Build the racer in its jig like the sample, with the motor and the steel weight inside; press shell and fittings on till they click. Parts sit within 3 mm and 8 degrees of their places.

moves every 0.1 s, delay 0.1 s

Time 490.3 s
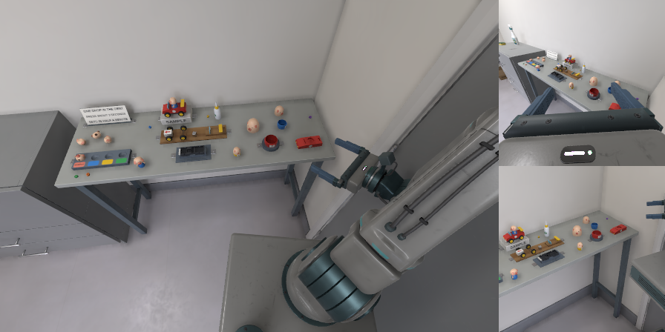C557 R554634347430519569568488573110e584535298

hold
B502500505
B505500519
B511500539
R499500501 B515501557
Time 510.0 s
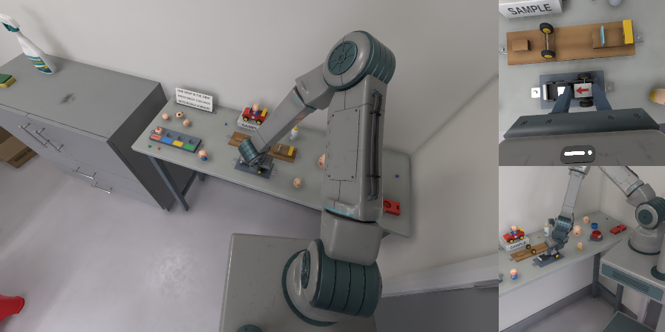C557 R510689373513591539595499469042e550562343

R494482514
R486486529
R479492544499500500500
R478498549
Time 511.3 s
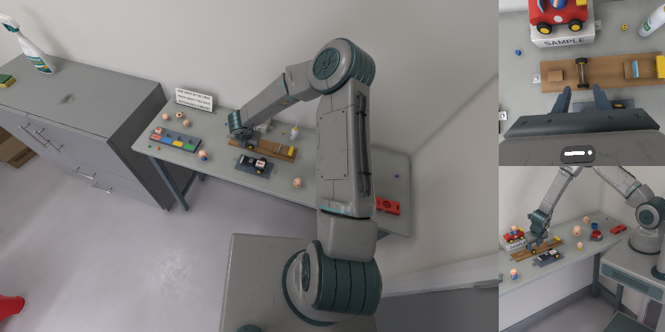C557 R499687397513591538595500469042e544567347

R503515500
R501516501
R499516500
R499514500
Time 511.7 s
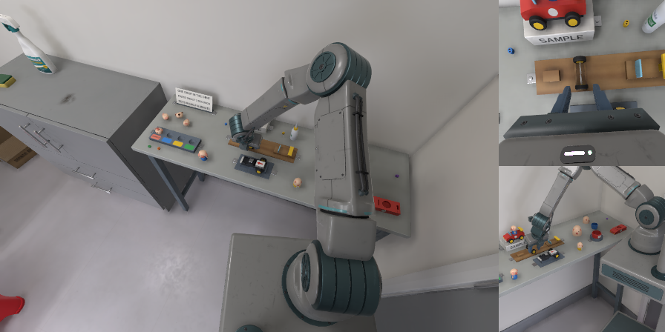C557 R500692397513592538595500469042e544570349

R501509500
R501504500
hold
hold
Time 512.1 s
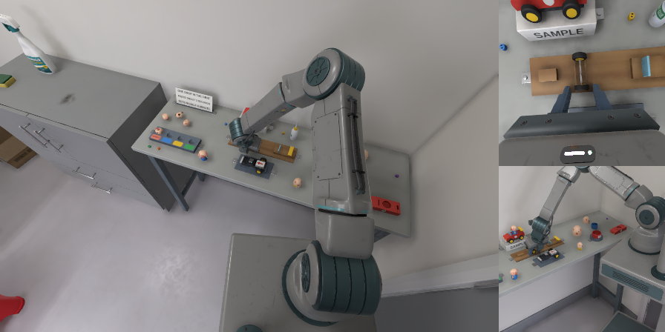C557 R500696397513591538595500469042e543573350

R500499500501500499460
R500499500501500500460
R500500500500500500473
hold
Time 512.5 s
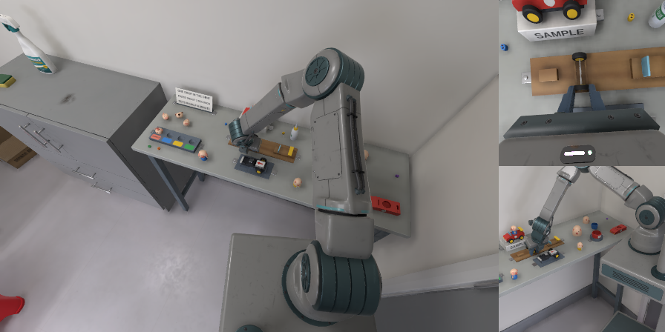C557 R500695397513591539595500469027e543573350

hold
hold
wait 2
R500494500
R500487498
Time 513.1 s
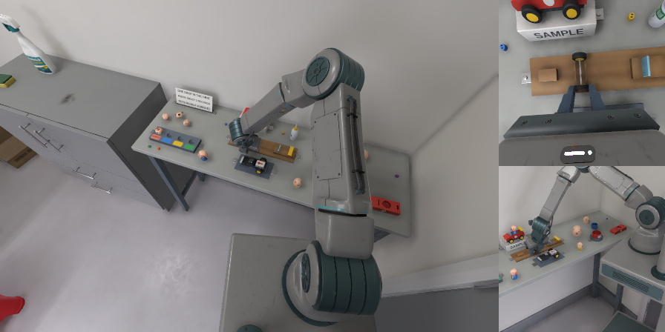C557 R500695397513591539595500469027e543573350

R498478492
R496475483
R492478470
R489487457e495482490
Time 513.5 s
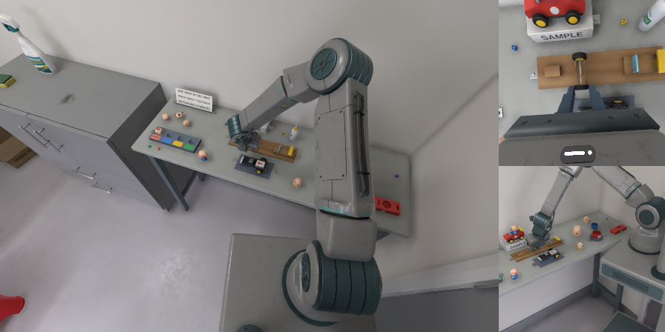C557 R498686391513591539595500469027e543564346

R487496451
R488503453
R491510464
R494515476
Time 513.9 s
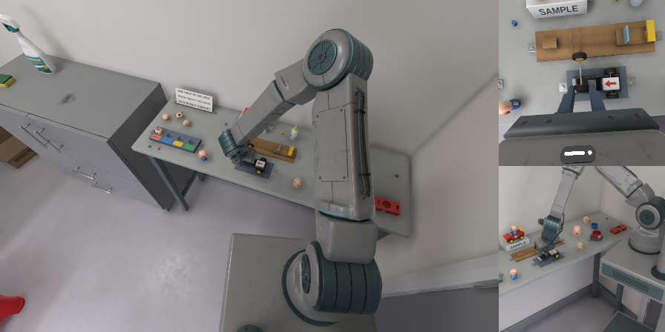C557 R494686374513591539595500469027e540561344

R497512488
hold
hold
hold
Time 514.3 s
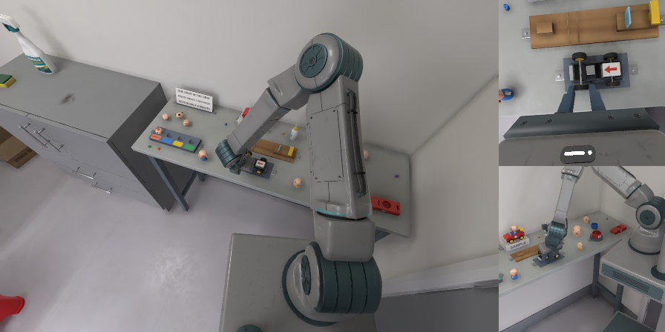C557 R493689369513591538595499469027e537564345

hold
hold
R502502501499500501500
R503504502
R502507502
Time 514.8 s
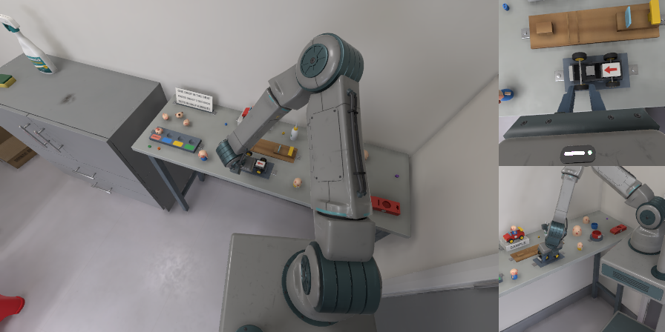C557 R494690370513592538595500469027e537564345

R500509500
R499509500
R500508500
R501507500
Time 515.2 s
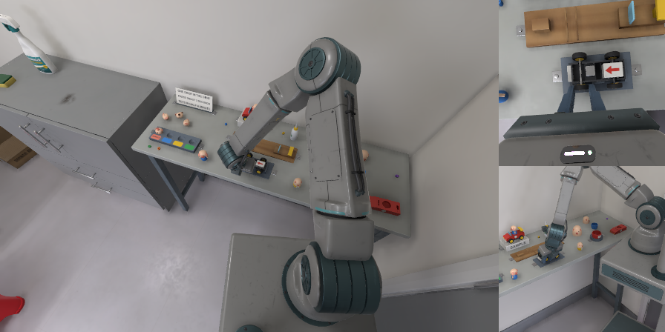C557 R494693370513592538595500469027e537566347

R500505500
R500503500
hold
hold
R500502500499499500510
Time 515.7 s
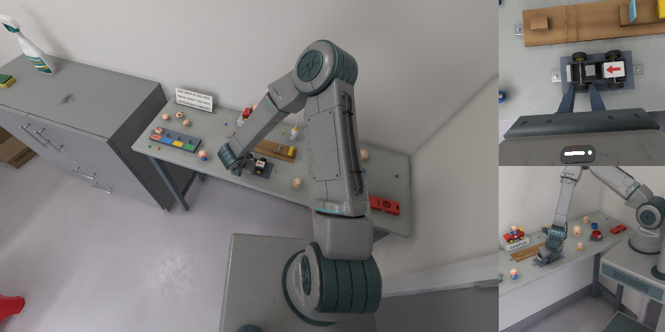C557 R494694370513591538595500469027e536568348

R500501500499500500508
hold
R500499500500500500500
hold
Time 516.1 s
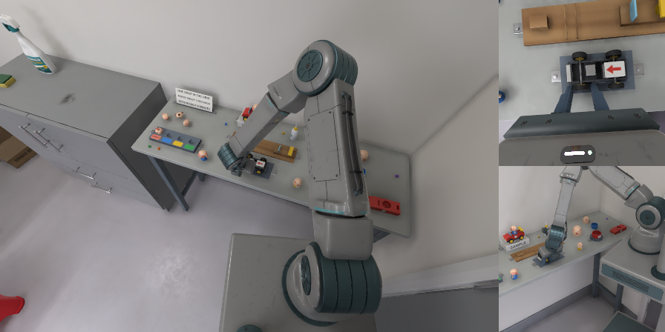C557 R494695370513592538595500468035e537568347

hold
hold
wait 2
R501485500
R502471499
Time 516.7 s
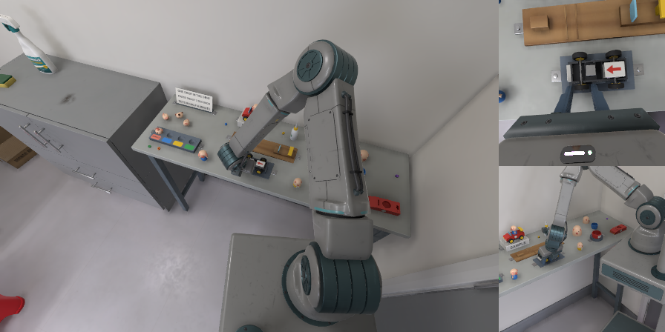C557 R494693370513592538595499469035e537566346

R509462497499497501500e517466479
R518465494498492501531e526466476
R534472491496487501500e536466472
R546481487495483500500e541468470
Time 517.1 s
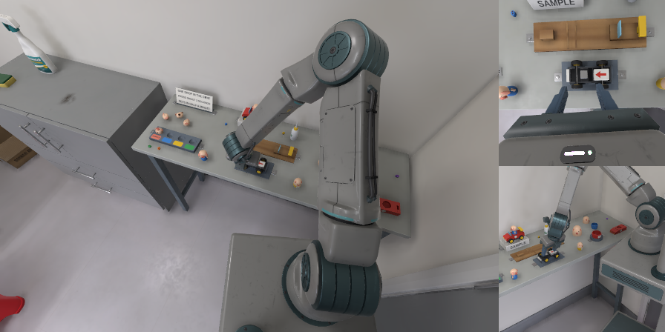C557 R501679368508593537598500478066e546552337

R554490484495481500500
R556495484495480500500
R557499484494480500500
R557500484494481500500
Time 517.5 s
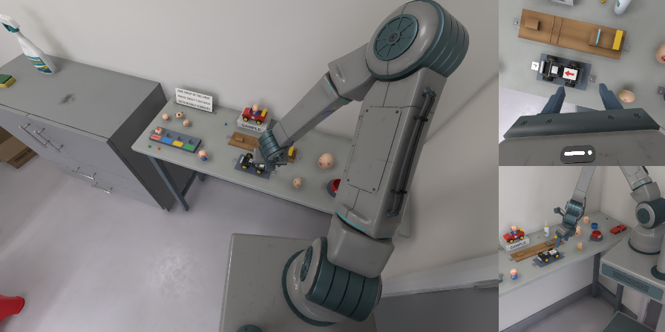C557 R519676363500595532600500502066e558545328

R557501483494481500500
R556501483495481499500
R552501484495481498500
R549500486495482498500
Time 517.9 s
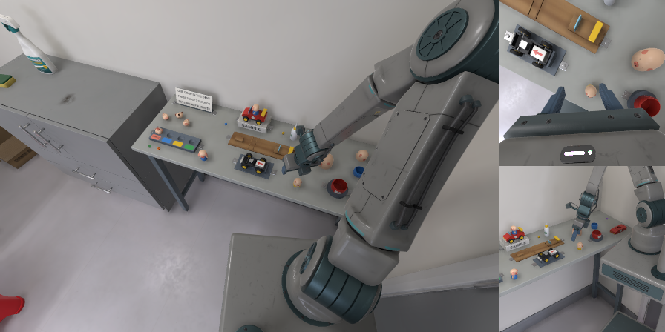C557 R542676357492597524596501528066e568539317

R549499487496483498500
R552499486496482498500
R557501482495481497500
R559501482495480497500
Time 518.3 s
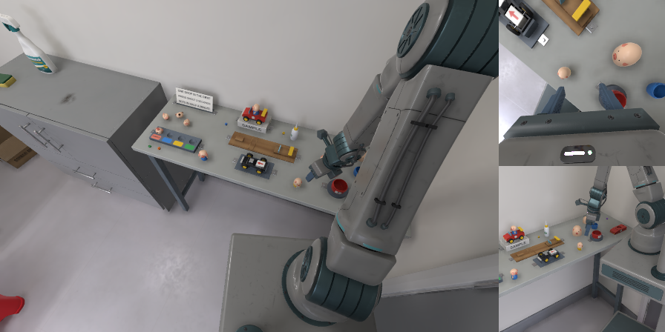C557 R565676350489598515584501554066e559535316

R558501482495481496500
R558500483495481496500
R558500483496481496500
R558500484496480496500e523508500
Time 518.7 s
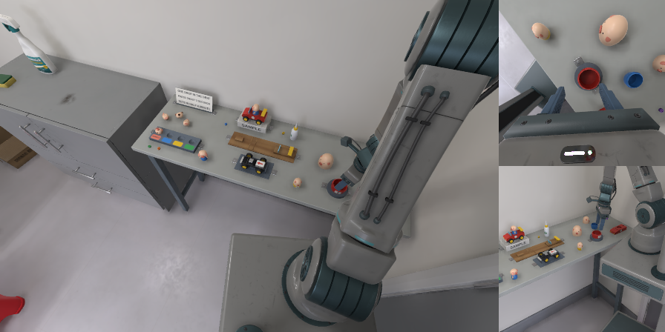C557 R585677345490599507569502572066e563537316

R559500483496480495500e524509499
R559501484496481495500
R557505484497481495500
R556511485497481495500
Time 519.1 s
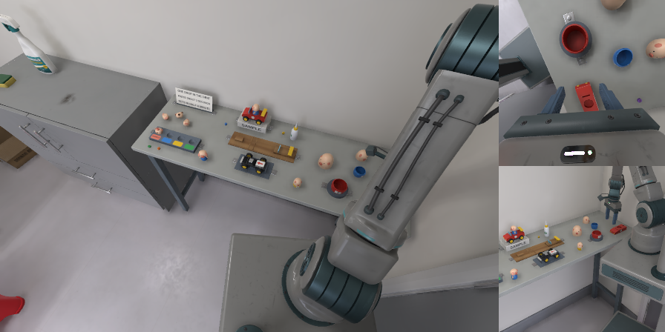C557 R611677338495600500544502590066e576541316

R545518487498484495500
R529524492499488496500
R513520497499493498500
R504511499
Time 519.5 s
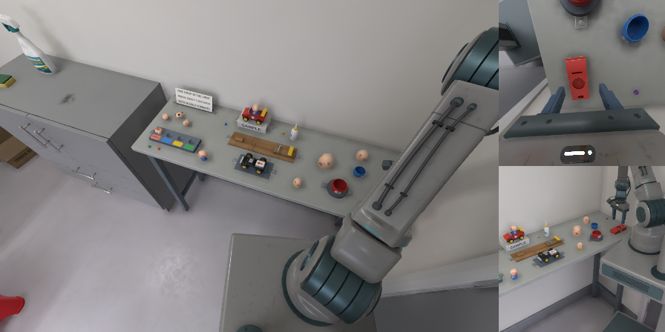C557 R624685334499600498528502596066e584547318

hold
hold
hold
R497507497501500499500
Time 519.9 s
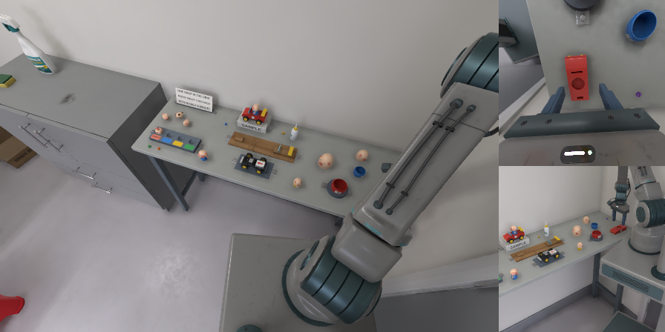C557 R624686334500600498527502596066e586549319

R494515493
R494521493
R497521498
R500518500
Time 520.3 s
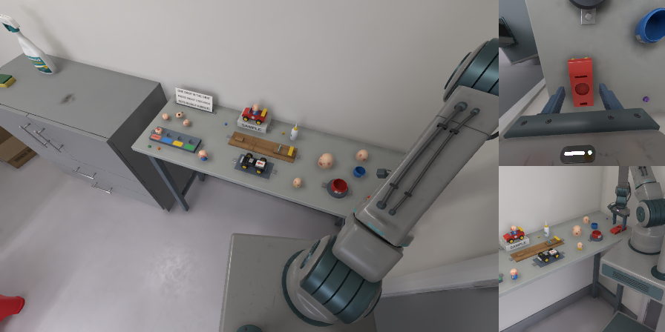C557 R622693332501600498527501596066e589553319

R500514500
R501509500
hold
hold
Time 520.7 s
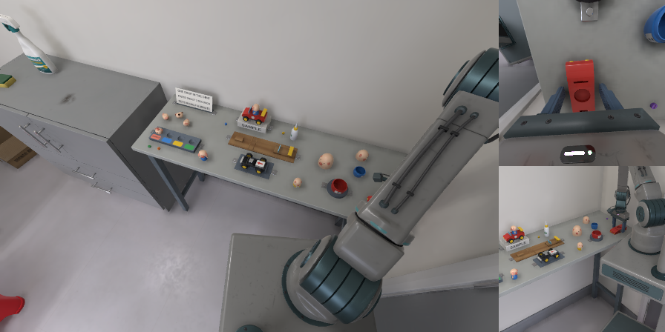C557 R623697332501600498527501596066e592556320

hold
R499500500500500500460
R499500500500500500460
R500500500500500500460
R500500500500500500490
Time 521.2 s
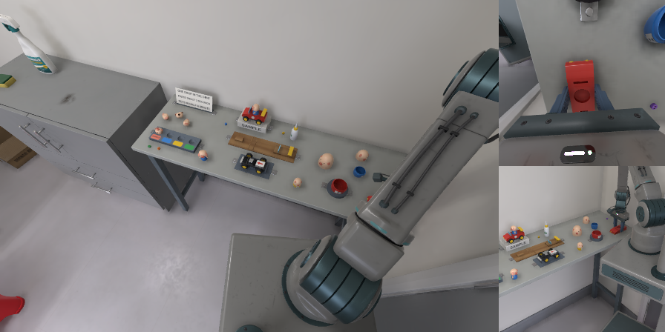C557 R623697332501600499527501596044e592556320

R500500500500500500490
R500500500500500500490
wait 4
R499490500
R498479500
R493468502
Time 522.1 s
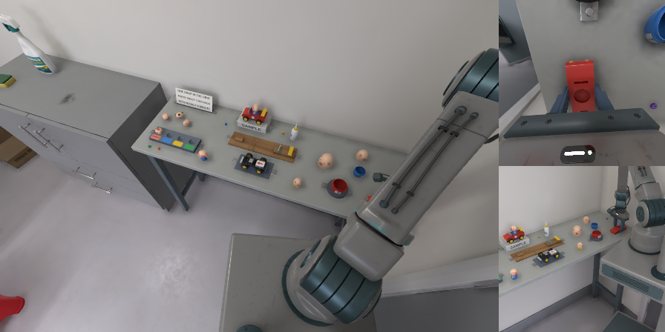C557 R622695332500600499527501596044e589553319

R485464506
R470467512
R457474517500501500500
R448483519
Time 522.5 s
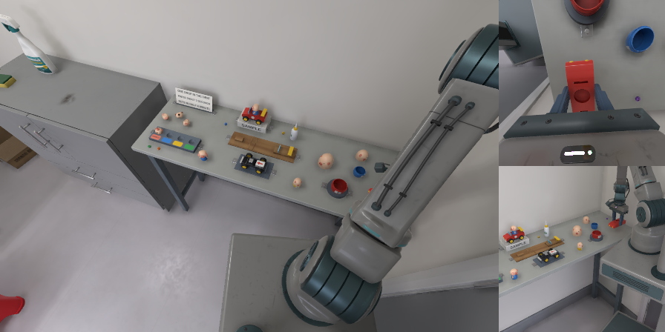C557 R614682335501600499527501596044e576543318

R445490521500501501500
R444496521
R444498522
R444500521
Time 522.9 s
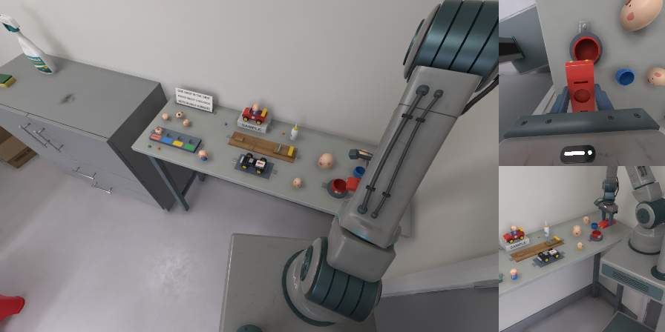C557 R593678343501600498529501596044e560539321

R444500521
R444500521501501501500
R444499522
R444500521
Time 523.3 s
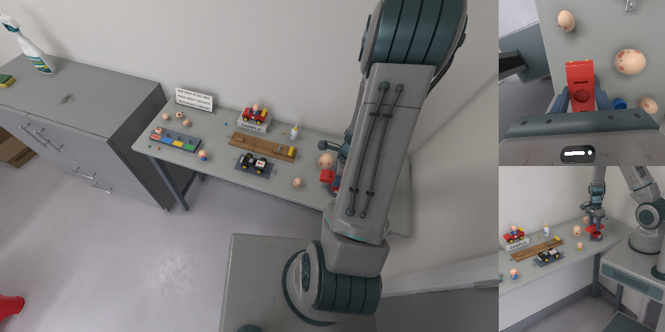C557 R574678350501600498529501596044e548539323

R444500521
R444500521
R444499521500501501500
R444500521
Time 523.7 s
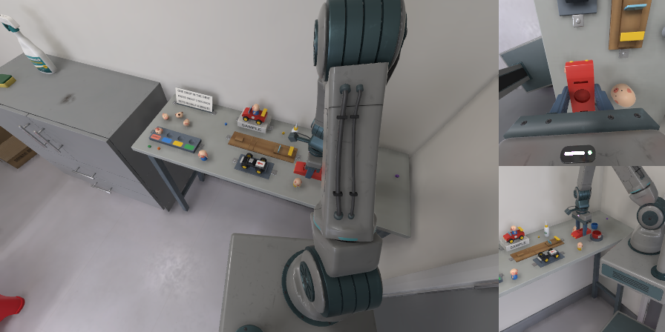C557 R549678359501600498529501596044e528540324

R444500521
R444499521
R444499521
R445501521500501501500
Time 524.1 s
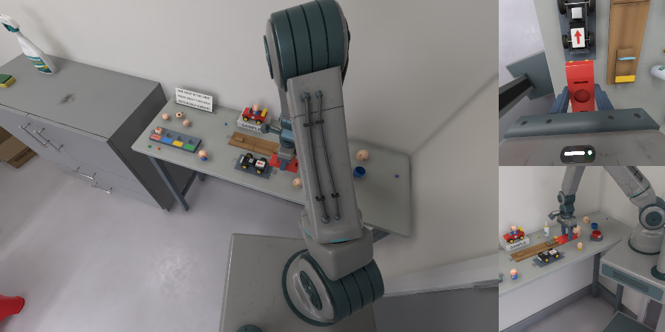C557 R527678367501600498530502595044e513544323

R446504520
R455510517
R466516513
R482517507
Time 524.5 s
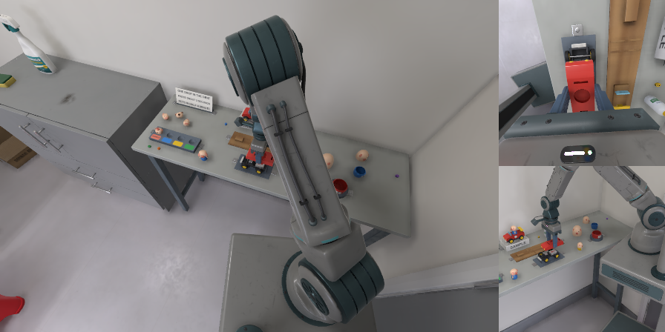C557 R507681374500600498531502595044e502551325

R493514503
hold
R501503499
hold
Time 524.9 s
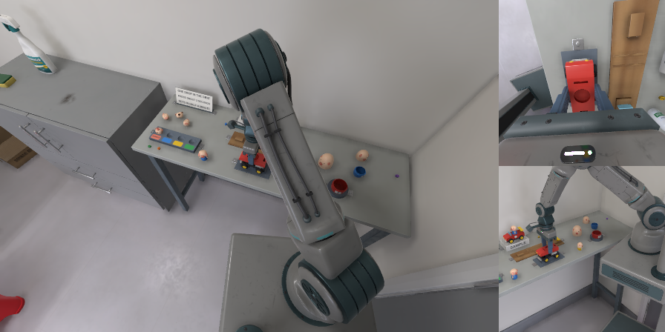C557 R504685375500600498531502595044e500553326

hold
hold
R502500499500501498500
R504500498
R503501498500500498500
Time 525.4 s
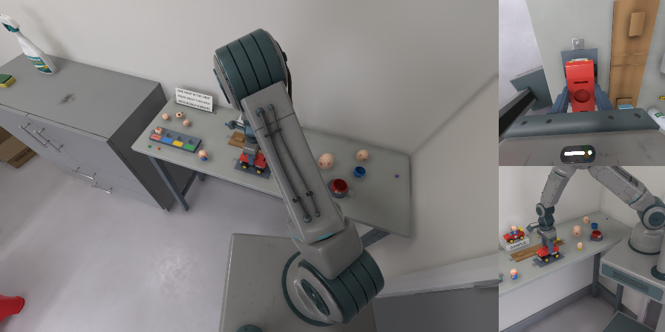C557 R504685375501600498532502595044e499554326

R502502499
R500504500
R500504500
R500505500
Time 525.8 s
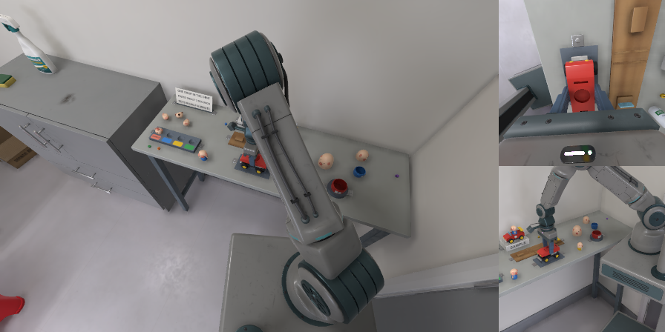C557 R505687375502600498532501595044e499554326

R501506500
R500507500
R500506500
R500506500
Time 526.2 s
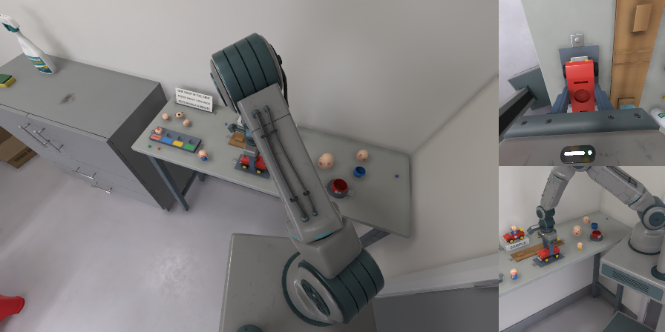C557 R505689375502600498532501595044e499556328

R500505500
hold
hold
R500504500
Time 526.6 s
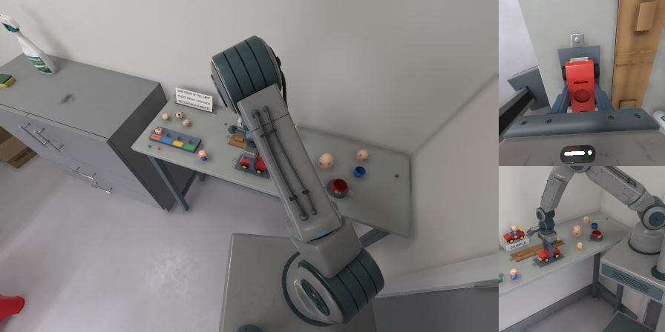C557 R505690375502600498532501595044e499557328

R500508500
R500510500
R501511500
R501512500
